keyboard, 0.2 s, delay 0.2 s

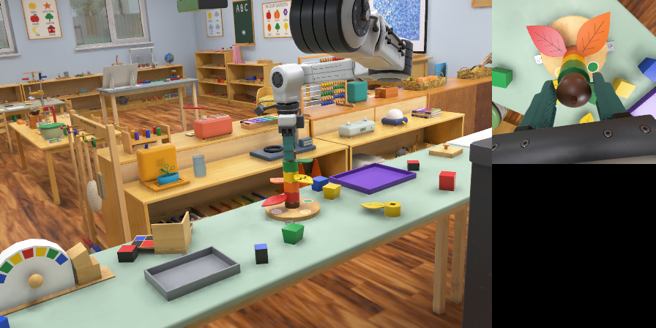R 104 382 1384, 0 100 0, 19 0 98, 50. Base. Camera 1368, -2 28 96, 100 7 0

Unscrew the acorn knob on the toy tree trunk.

> w1 e22
